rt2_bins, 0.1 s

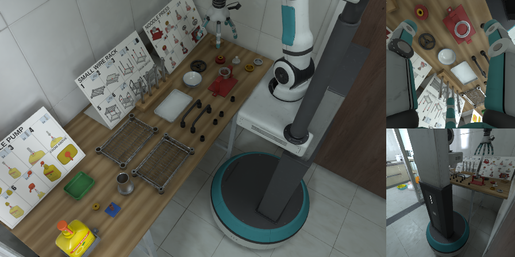R 490 -170 1090, 0 0 -100, 0 100 0, 158, tips 0 -90 147, 85 -28 147, 53 73 147, -53 73 147, -85 -28 147. Base. Camera -116 943 2093, 32 -48 -82, -83 -56 1

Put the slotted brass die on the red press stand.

0 124 123 121 128 128 123 0 128 130 128 126 129 128 127 127 128 129 127 128 130 129 128 128 128 128
